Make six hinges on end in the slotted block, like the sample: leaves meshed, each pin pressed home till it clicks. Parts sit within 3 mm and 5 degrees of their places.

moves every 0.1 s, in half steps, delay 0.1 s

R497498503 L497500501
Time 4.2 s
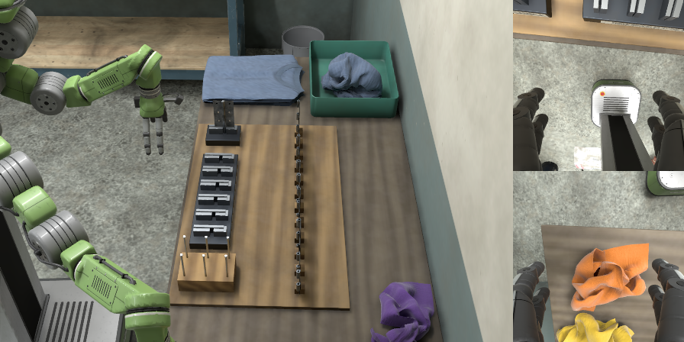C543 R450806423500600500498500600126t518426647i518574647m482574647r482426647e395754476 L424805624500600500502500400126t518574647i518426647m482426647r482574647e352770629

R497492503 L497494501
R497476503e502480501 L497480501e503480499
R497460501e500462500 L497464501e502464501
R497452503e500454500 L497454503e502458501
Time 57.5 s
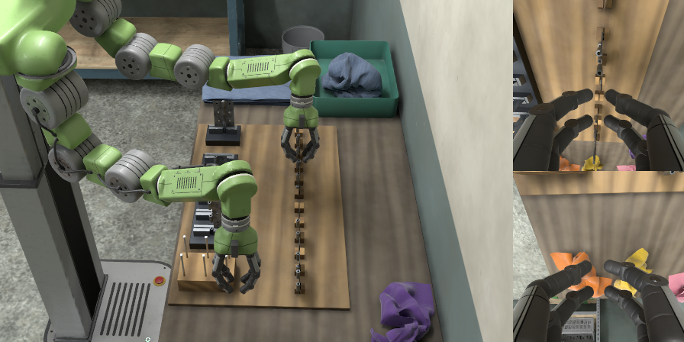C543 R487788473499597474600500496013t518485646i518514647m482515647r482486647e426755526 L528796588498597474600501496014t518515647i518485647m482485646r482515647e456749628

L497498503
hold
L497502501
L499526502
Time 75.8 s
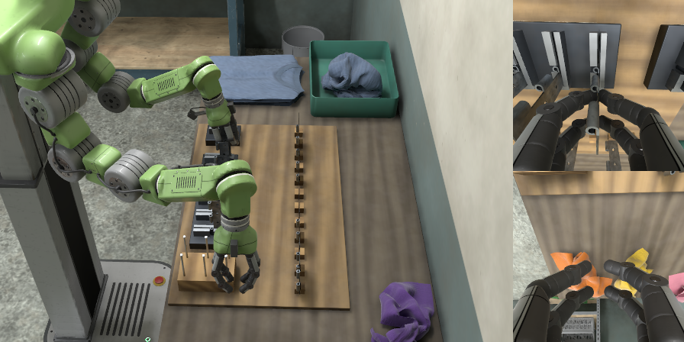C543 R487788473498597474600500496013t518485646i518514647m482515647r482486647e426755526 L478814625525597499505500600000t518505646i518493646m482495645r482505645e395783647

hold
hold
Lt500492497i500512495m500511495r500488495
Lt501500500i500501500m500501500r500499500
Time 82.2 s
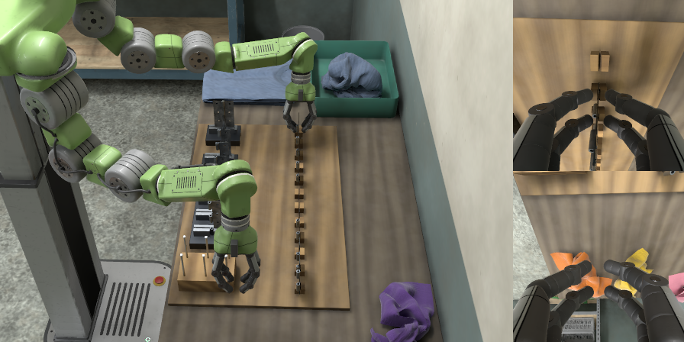C543 R487788473499597474600500496013t518485646i518514647m482515647r482486647e426755526 L531821652499597474600500496009t519512646i518487647m482488647r482513647e455756658

Lt500495500i500505500m500505500r500495500
Lt500495500i500505500m500505500r500495500
Lt500495500i500505500m500505500r500495500
Lt500499499i500503498m500504498r500497498
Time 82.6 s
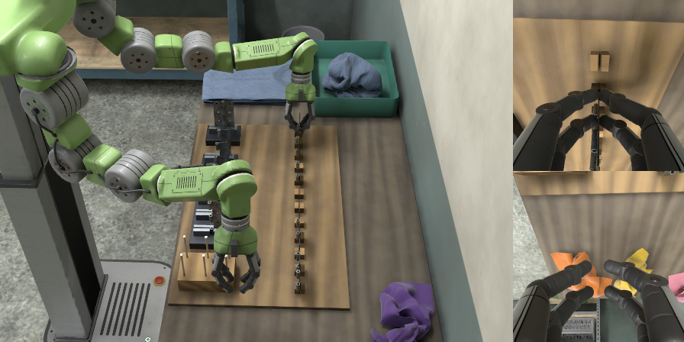C543 R487788473499597474600500496013t518485646i518514647m482515647r482486647e426755526 L531821652499597474600500496000t519507647i518492647m482492647r482508647e455756658

Lt500494496i500511494m500511494r500489494
L497484501t500498498i500504497m500504497r500496497
L497456501r500496498
L497430501
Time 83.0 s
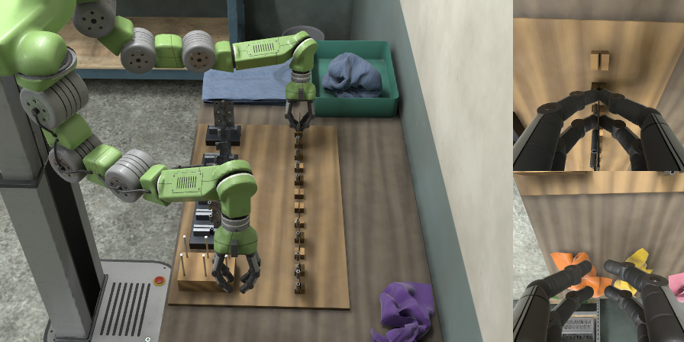C543 R487788473498597474600500496013t518485646i518514647m482515647r482486647e426755526 L531817652499597474600500496000t519506646i518494646m482493646r482508646e455755658

L496412501
L489406496500492500500
L472414489500478500500
L455440482500460500500
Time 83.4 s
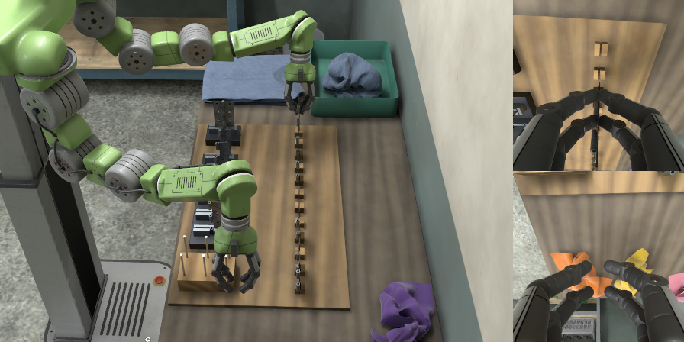C543 R487788473498597474600500496013t518485646i518514647m482515647r482486647e426755526 L530801651500597474600500500000t519506646i518493646m482493646r482508646e454750658

L441470475500446500500
L431490472499440502500
L430496469499438502500
L430498469497436501500
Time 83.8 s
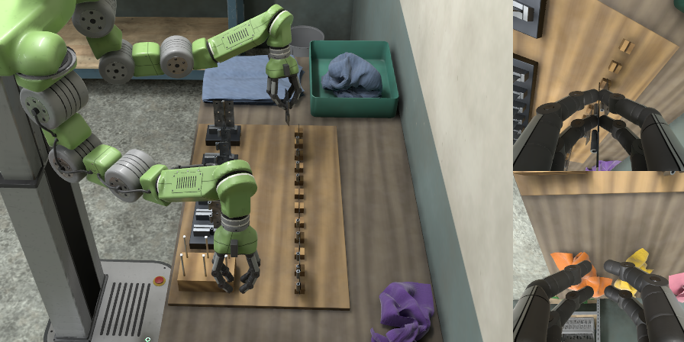C543 R487787473498597474600500496013t518485646i518514647m482515647r482486647e426755526 L516795645513597478589499545000t519506646i518493646m482493646r482508646e436761653

L430498469497436501500
L432498470499436502500
L433498468499438502500e433524481
L432498470499438502500e435518481
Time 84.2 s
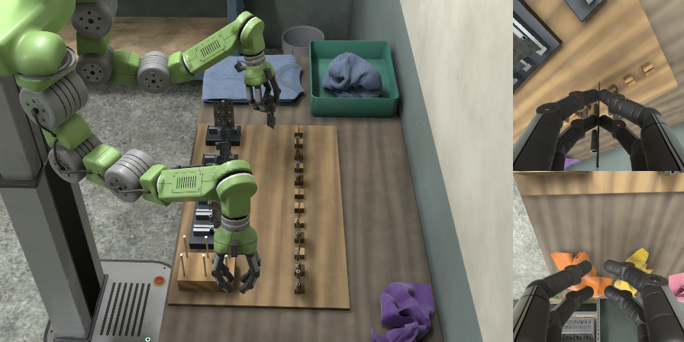C543 R487788473498597474600501496013t518485646i518514647m482515647r482486647e426755526 L502794639522596485559499581000t519506646i518493646m482493646r482508646e419769649

Re503498499 L430496469499436502500e440522485
L424498469499438502500
L412498472499440502500
L401500481499454502500e417502503
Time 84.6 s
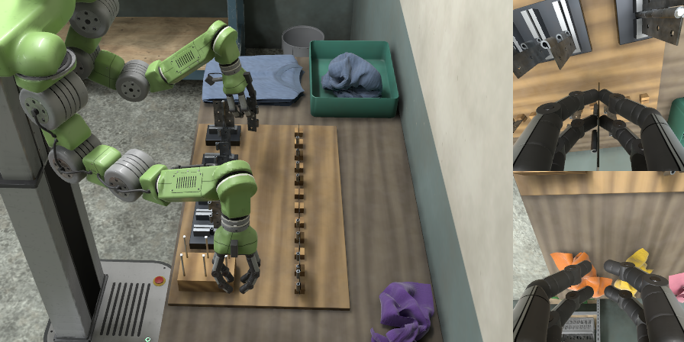C543 R487788473498597474600500496013t518485646i518514647m482515647r482486647e426755526 L489793633526596495523499597000t519506646i518493646m482493646r482508646e409773647

L394500491499472502500e409498515
L390504496499488502500e405500520
L392510495499496502500e406502525
L417526490
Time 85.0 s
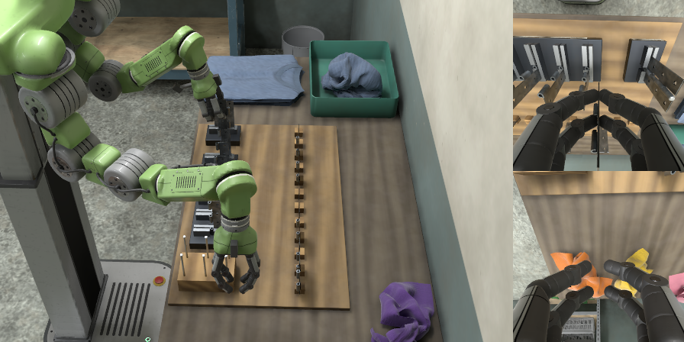C543 R487788473499597474600500496013t518485646i518514647m482515647r482486647e426755526 L464794631527596499504500600000t519506646i518493646m482493646r482508646e384774651

L456552480
L486566479
L498560487
L499540496
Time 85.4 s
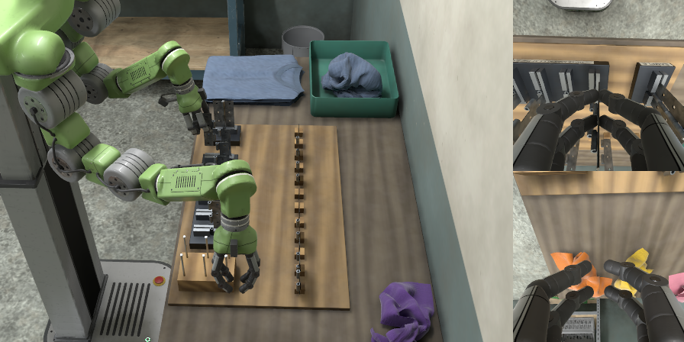C543 R487788473498597474600500496013t518485646i518514647m482515647r482486647e426755526 L458806627526597499504499600000t519506646i518493646m482493646r482508646e379781653

L498516499
hold
hold
hold
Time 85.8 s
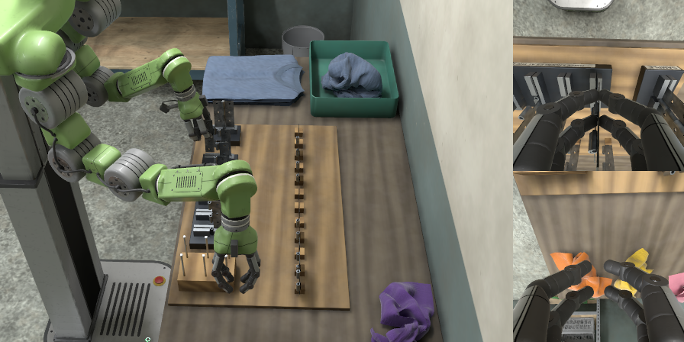C543 R487788473499597474600500496013t518485646i518514647m482515647r482486647e426755526 L458808626526597499504500600000t519506646i518493646m482493646r482508646e378782654

hold
hold
hold
hold
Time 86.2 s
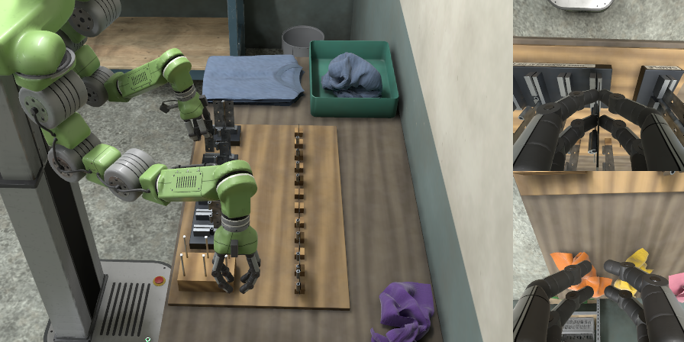C543 R487788473498597474600500496013t518485646i518514647m482515647r482486647e426755526 L458808627526597499504500600000t519506646i518493646m482493646r482508646e379782654

hold
hold
hold
hold
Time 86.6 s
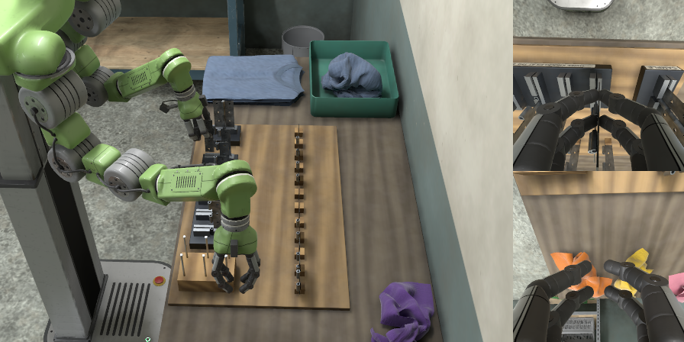C543 R487788473499597474600500496013t518485646i518514647m482515647r482486647e426755526 L458808627526597499504500600000t519506646i518493646m482493646r482508646e378782654

L498504499
L499506496499500497500
L499506496
L499504497
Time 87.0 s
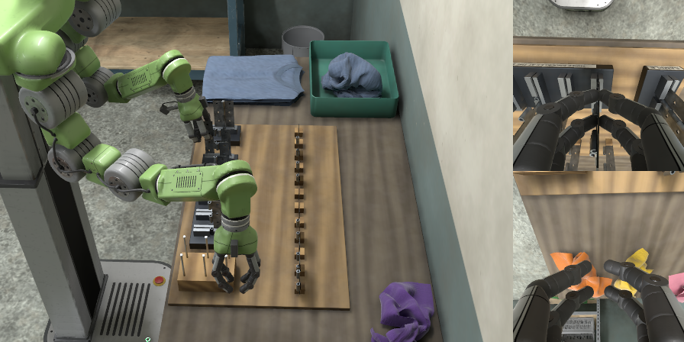C543 R487788473499597474600500496013t518485646i518514647m482515647r482486647e426755526 L459809626527596499504500600000t519506646i518493646m482493646r482508646e378783654

L498506499
L497508501
L497512501
L499518502
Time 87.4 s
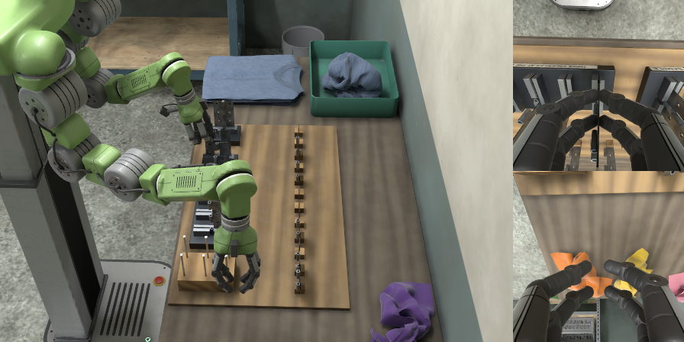C543 R487788473499597474600500496013t518485646i518514647m482515647r482486647e426755526 L459811625527596499504500600000t519506646i518493646m482493646r482508646e378784654

L502518501
L502514501
L506510502
L510506501
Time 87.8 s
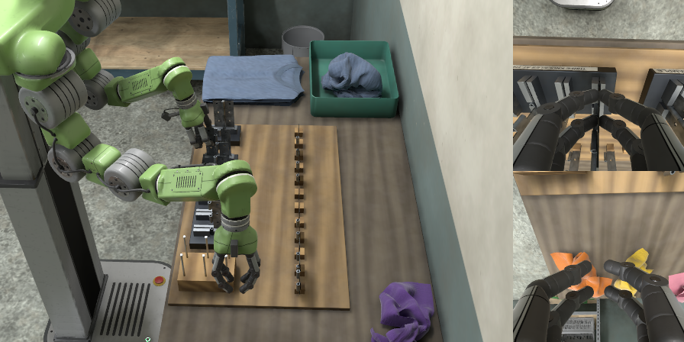C543 R487788473499597474600500496013t518485646i518514647m482515647r482486647e426755526 L459815625527596499504500600000t519506646i518493646m482493646r482508646e378785654

L510502501
L510500501
L508500501
L506498500
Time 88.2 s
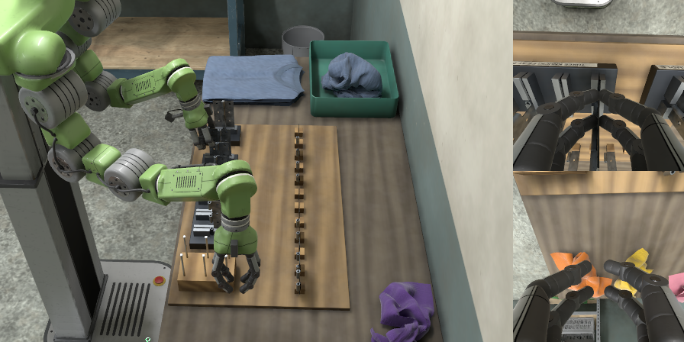C543 R487788473499597474600500496013t518485646i518514647m482515647r482486647e426755526 L462815625527596499504500600000t519506646i518493646m482493646r482508646e380786653

L504498501
L499500502
L497502501
L497504501
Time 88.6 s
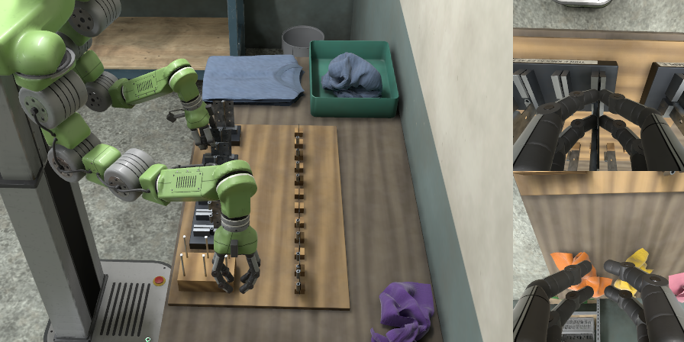C543 R487788473499597474600500496013t518485646i518514647m482515647r482486647e426755526 L463816625527596499504500600000t519506646i518493646m482493646r482508646e380786653

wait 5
L499502502
hold
Lt500499499i500503499
hold
Lt500498500i500504499
Lt500499500i500503499m500503499r500497499
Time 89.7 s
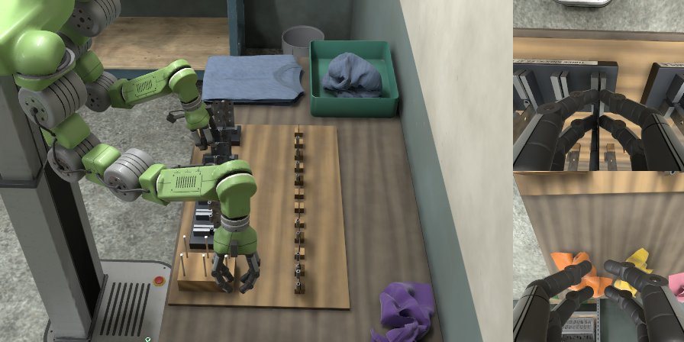C543 R487788473499597474600500496013t518485646i518514647m482515647r482486647e426755526 L463816625527596499504500600000t519507646i518494646m482493646r482507646e380786653

Lt500502500i500498500m500499500r500501500
Lt500506500i500493500m500494500r500506500
Lt500507501i500492501m500492501r500507501
Lm500493501r500506501
Lt500503500
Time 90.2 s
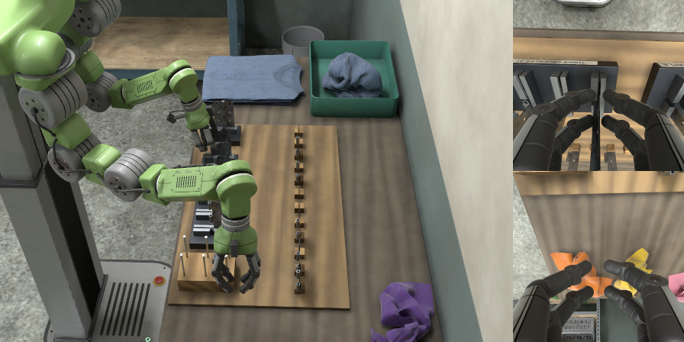C543 R487788473499597474600500496013t518485646i518514647m482515647r482486647e426755526 L463816625527596499504500600010t519513647i518487646m482487646r482513646e380787653

Lm500499500
Li500499500
L497484501
L499460502
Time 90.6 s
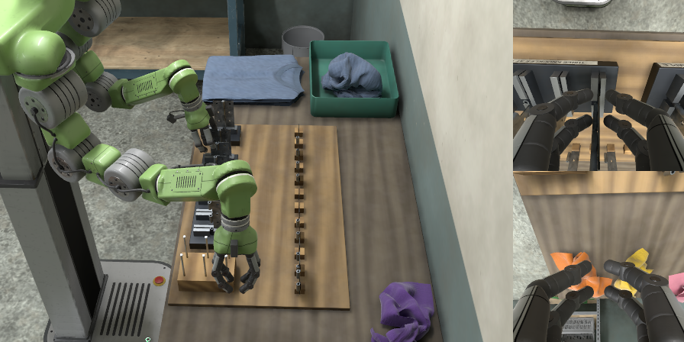C543 R487788473499597474600500496013t518485646i518514647m482515647r482486647e426755526 L463815625527596499504500600014t519515647i518485647m482485647r482515647e381786653

L499436502
L497420501
L506416502500506500500
L521422507500514500500
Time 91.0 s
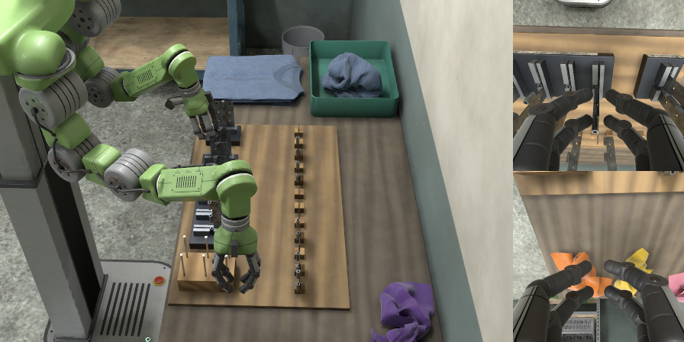C543 R487788473499597474600500496013t518485646i518514647m482515647r482486647e426755526 L464799625527596498506500600014t519515647i518485647m482485646r482515647e385779651

L544446512500530500500
L570478516500548500500
L588498520500558500500
L592504521500562500500
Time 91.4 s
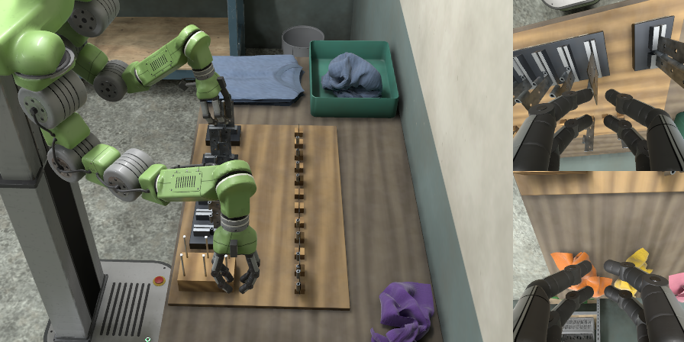C543 R487788473499597474600500496013t518485646i518514647m482515647r482486647e426755526 L477793628524597490537500593014t519515646i518485647m482485646r482515647e398773648

L592506521501564498500
L593506519501564498500
L593504519499562497500
L592504521499562497500
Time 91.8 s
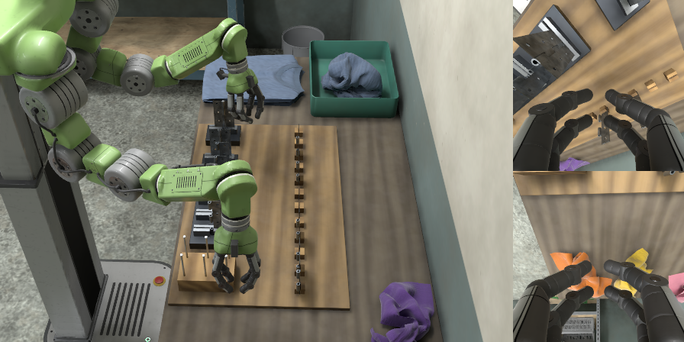C543 R487788473499597474600500496013t518485646i518514647m482515647r482486647e426755526 L498794632516597480575501566014t519515646i518485647m482485646r482515647e417766648

L592506521501562498500
L594506520501562496500
L593504517499562496500
L589504516499560497500
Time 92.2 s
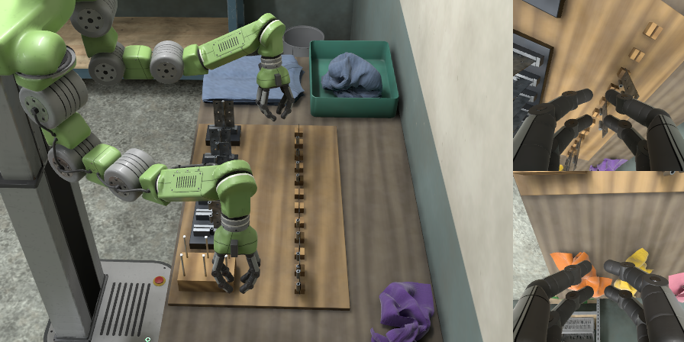C543 R487788473499597474600500496013t518485646i518514647m482515647r482486647e426755526 L515795635507597475595501531014t519515647i518485647m482485646r482515647e434759650

L575504515501550498500
L555502511501538496500
L532500506499522496500
L512500502
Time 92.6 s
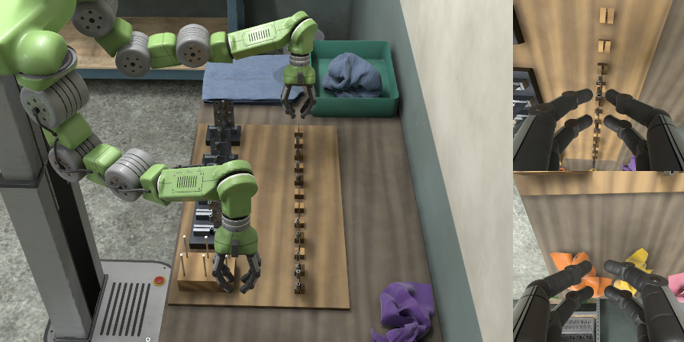C543 R487788473499597474600500496013t518485646i518514647m482515647r482486647e425755526 L530796638498596474600501496014t519515647i518485647m482485646r482515647e454745652

L500500500501502498500
hold
hold
L497520501
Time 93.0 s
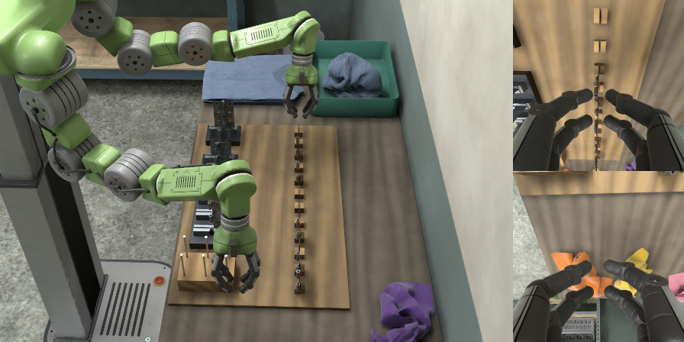C543 R487788473499597474600500496013t518485646i518514647m482515647r482486647e425755526 L531796638498597474600500495014t519515647i518485647m482485646r482515647e455745652

L497542501
L497562501
L497572501
L496574501501500498500e498530499
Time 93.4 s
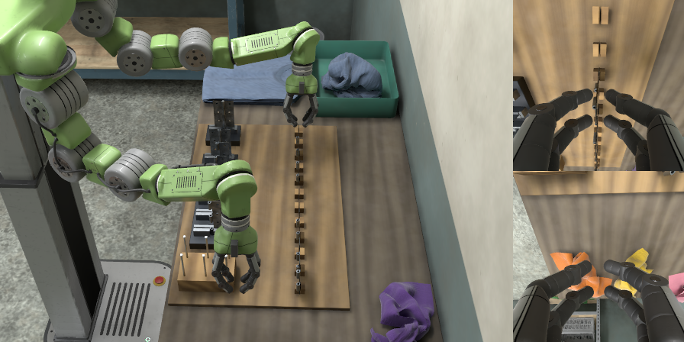C543 R487788473499597474600500496013t518485646i518514647m482515647r482486647e425755526 L531809638498597474600501495014t519515647i518485647m482485646r482515647e454752652

L497568501
L497554501
L497538501
L497518501
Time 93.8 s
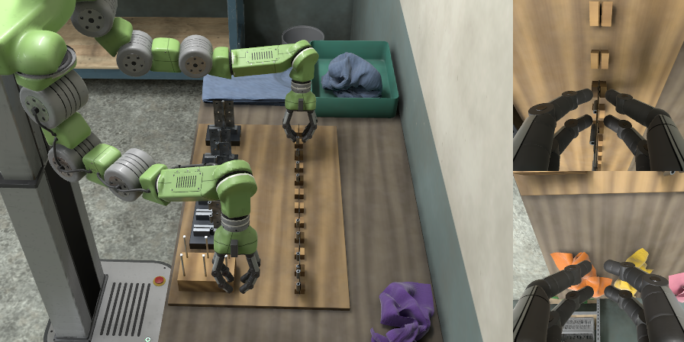C543 R487788473499597474600500496013t518485646i518514647m482515647r482486647e425755526 L531821638498597474600500495014t519515647i518485647m482485646r482515647e454756652

hold
hold
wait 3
L496496501
hold
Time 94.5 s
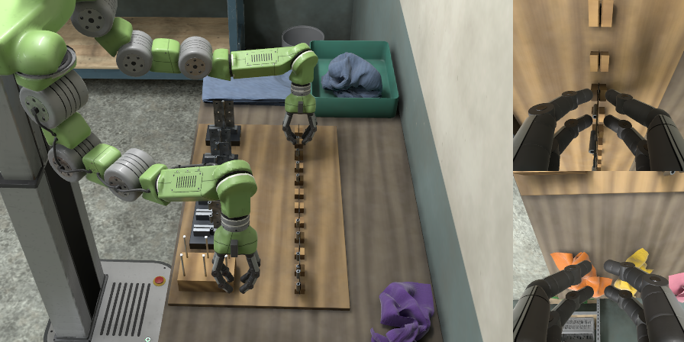C543 R487788473499597474600500496013t518485646i518514647m482515647r482486647e425755526 L531822638499597474600500495014t519515647i518485647m482485646r482515647e454757652

hold
hold
Lt500495500i500505500m500505500r500495500
hold
Lt500495500i500506500m500505500r500494500
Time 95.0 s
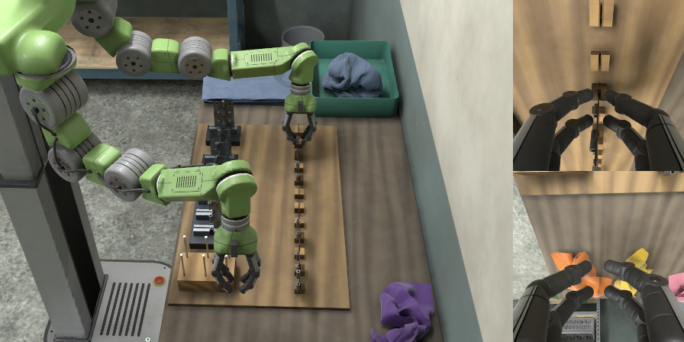C543 R487788473499597474600500496013t518485646i518514647m482515647r482486647e425755526 L530821638499597474600500495007t519512647i518488647m482488647r482512647e454757651

Lt500495500i500506500m500505500r500494500
Lt500495500i500506500m500505500r500494500
Lt500495500m500505500
Lt500497498i500506497m500505497r500494497
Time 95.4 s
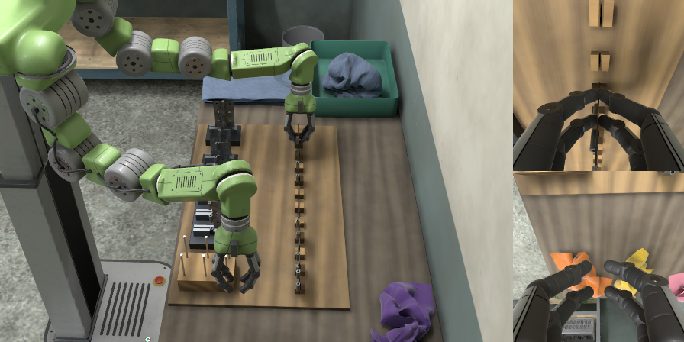C543 R487788473499597474600500496013t518485646i518514647m482515647r482486647e425755526 L530821638499597474600500495000t519506647i518493648m482492647r482507648e454757651

Li500506496m500506497r500493496
L497484501t500499498i500505497m500504497r500495497
L497456501i500504498m500504498
L497430501
L496412501
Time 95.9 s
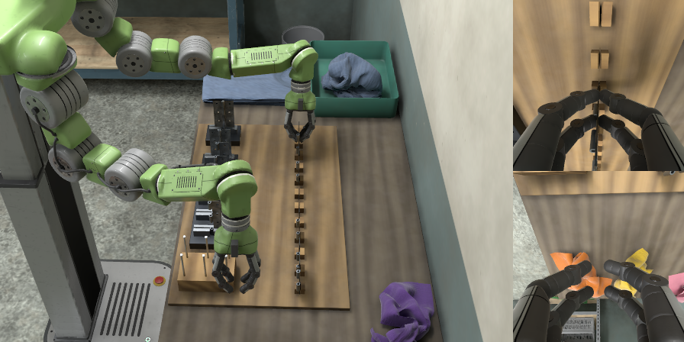C543 R487788473498597474600500496013t518485646i518514647m482515647r482486647e425755526 L531816638499597474600500495000t519507646i518494646m482492646r482507647e453754652

L489406496500492500500
L474416490500476500500
L455440482499460502500
L441470475499448502500
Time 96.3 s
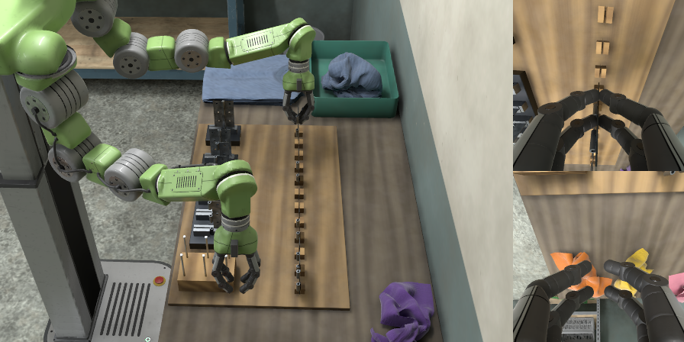C543 R487788473498597474600501496013t518485646i518514647m482515647r482486647e425755526 L527798636503597475600499507000t519507646i518494646m482492646r482507647e447752650

L432490470499440502500
L430496469499436502500
L430496469499436502500
L432498470499436502500e428536483
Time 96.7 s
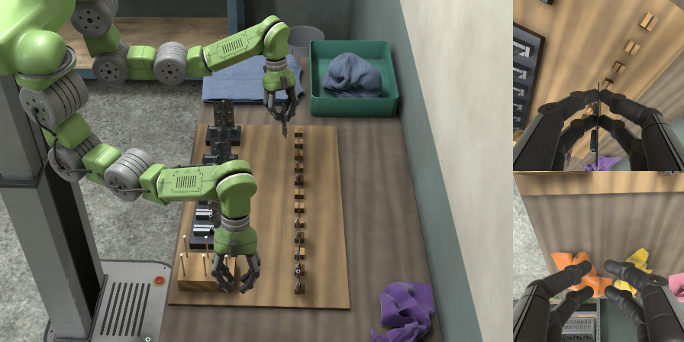C543 R487788473498597474600500496013t518485646i518514647m482515647r482486647e426755526 L514795630513597478587499550000t519507646i518494646m482492646r482507647e431763647

L432498470497436501500e430528484
L433498468497436501500e435528486
L433498468499436502500
L432496470499436502500
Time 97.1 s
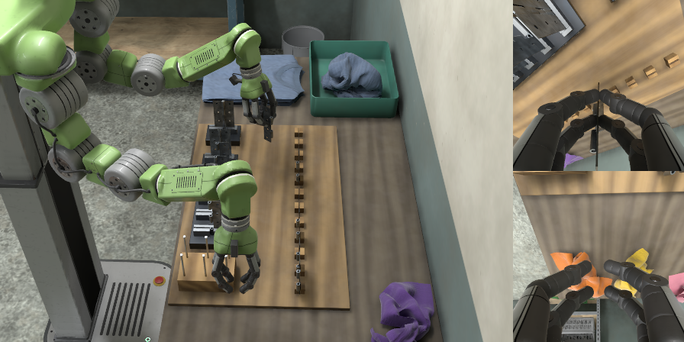C543 R487788473498597474600500496013t518485646i518514647m482515647r482486647e426755526 L501794624522596485559500580000t519507646i518494646m482492646r482507647e419768645

L426496470500438500500
L412498472499440502500
L400498478499452502500
L394500489499472502500
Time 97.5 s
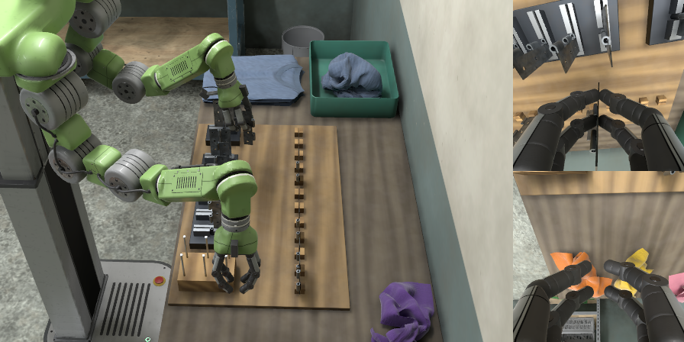C543 R487788473498597474600501496013t518485646i518514647m482515647r482486647e426755526 L486793618526596496517500598000t519507646i518494646m482492646r482507647e406772643

L392504497499488502500
L394510498
L415528490
L454552481501500503500
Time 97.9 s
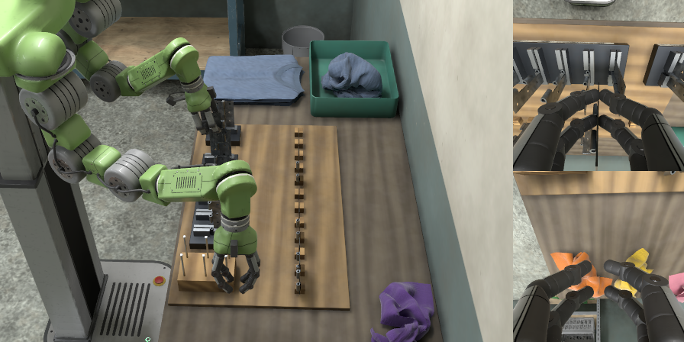C543 R487788473499597474600500496013t518485646i518514647m482515647r482486647e426755526 L461795615527596498504500600000t519507646i518494646m482492646r482507647e386775651

L486564479
L500560485
L500540494
L496516501
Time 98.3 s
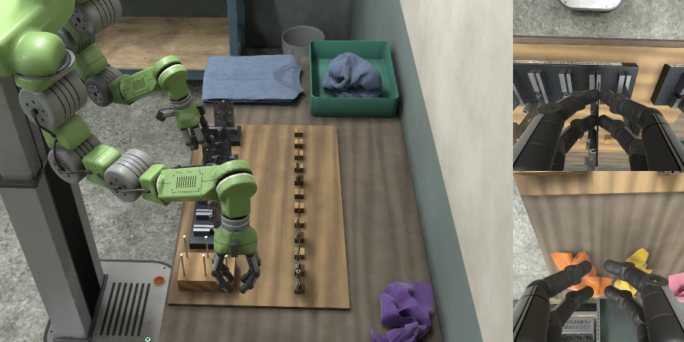C543 R487788473498597474600501496013t518485646i518514647m482515647r482486647e426755526 L458807612526597499504500600000t519507646i518494646m482492646r482507647e386783651

hold
hold
hold
hold
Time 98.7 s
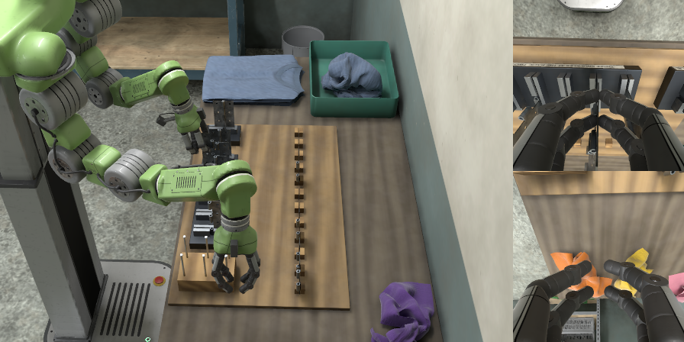C543 R487788473499597474600500496013t518485646i518514647m482515647r482486647e426755526 L458808612526597499504500600000t519507646i518494646m482492646r482507647e385783652

hold
L501502498498500499500
L501506498
L499506497
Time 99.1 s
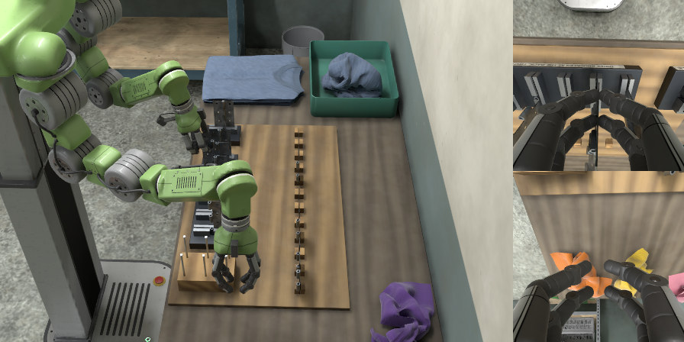C543 R487788473498597474600500496013t518485646i518514647m482515647r482486647e426755526 L458808611526597499504500600000t519507646i518494646m482492646r482507647e385783651

L499504497
L498504499
L497508501
L499514502
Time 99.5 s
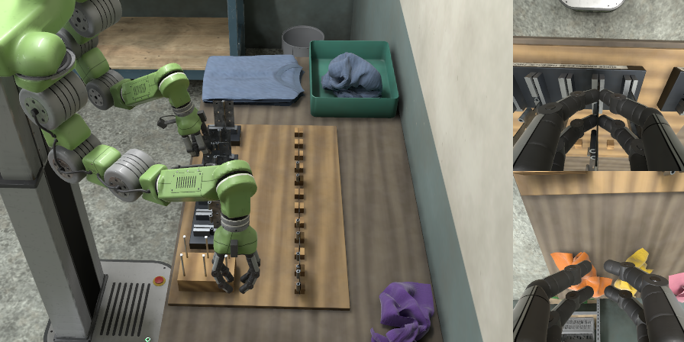C543 R487788473499597474600500496013t518485646i518514647m482515647r482486647e426755526 L458810611526597498504501600000t519507646i518494646m482492646r482507647e385784652

L499518502e494500504
L501518503e494500504
Re500498500 L502514501e500506500
L506510502
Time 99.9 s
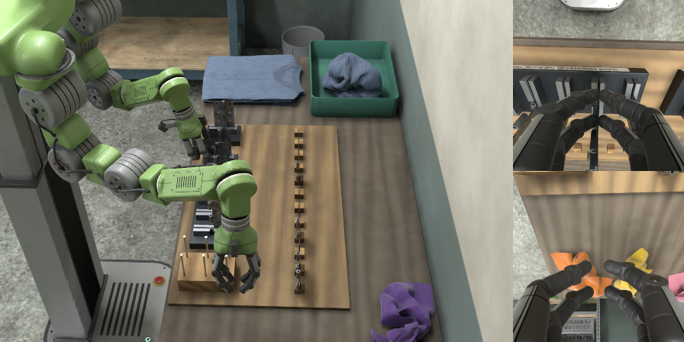C543 R487788473499597474600500496013t518485646i518514647m482515647r482486647e426755526 L459814611526597498504501600000t519507646i518494646m482492646r482507647e385785652

L510504501
L510502501
L510500501
L508498501
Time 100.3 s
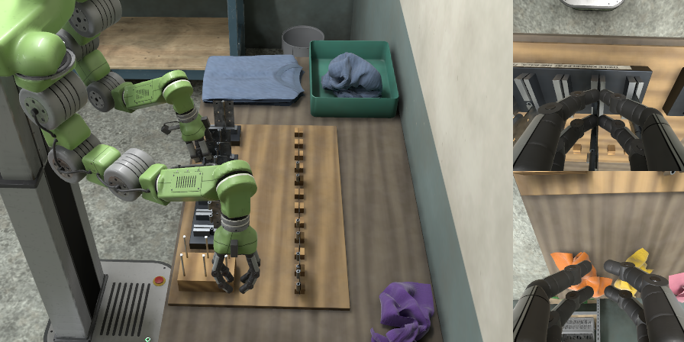C543 R487788473498597474600500496013t518485646i518514647m482515647r482486647e426755526 L461815610526597498504501600000t519507646i518494646m482492646r482507647e386786651

L506498502
L504500501
L499502502
L497502501
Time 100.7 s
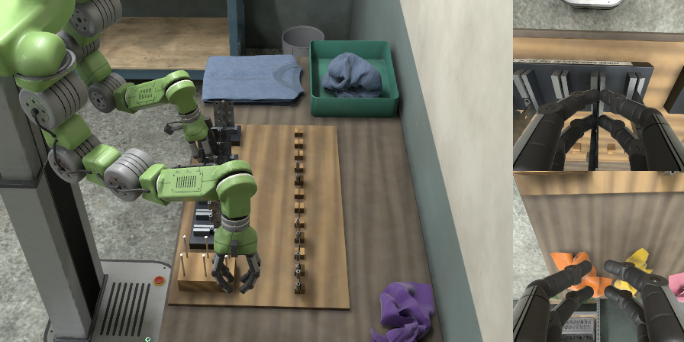C543 R487788473499597474600500496013t518485646i518514647m482515647r482486647e426755526 L463815610526597498504501600000t519507646i518494646m482492646r482507647e387786650

L497502501
hold
hold
hold
Lt500500499i500500499m500501499r500499499
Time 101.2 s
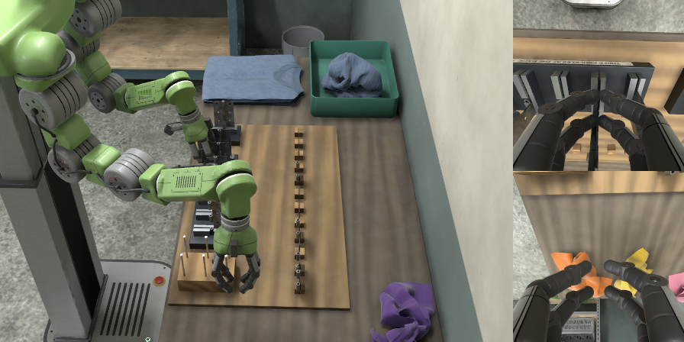C543 R487788473499597474600500496013t518485646i518514647m482515647r482486647e426755526 L462816610526597498504501600000t519508646i518494646m482492646r482507646e387786650

Lt500504501i500495500m500496500r500504500
Lt500507501i500491500m500493500r500508500
L499500502i500492501m500493501r500508500
Lr500505500
L497496501m500498500
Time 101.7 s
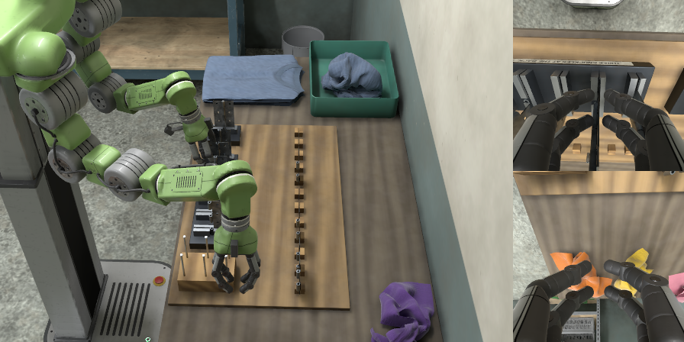C543 R487788473499597474600500496013t518485646i518514647m482515647r482486647e426755526 L463816610526597498504501600012t519514647i518486646m482485647r482514646e387786650

L497472501
L497446501
L499428502
L501418503
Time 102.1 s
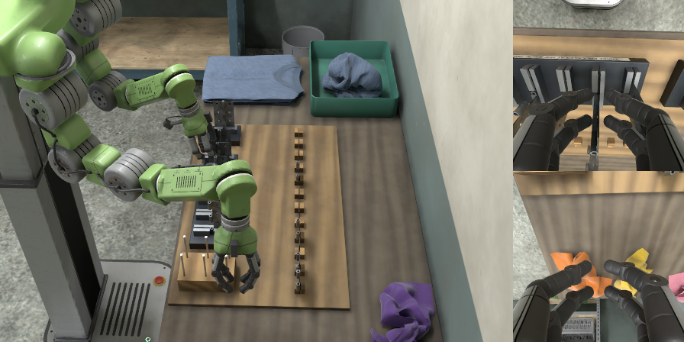C543 R487788473499597474600500496013t518485646i518514647m482515647r482486647e426755526 L462808610526597498504501600013t519515647i518485647m482485646r482515646e388784650

L514420502500510500500
Re502502501 L531430502500522500500e530446484
L556460501500540500500
L579490502500554500500
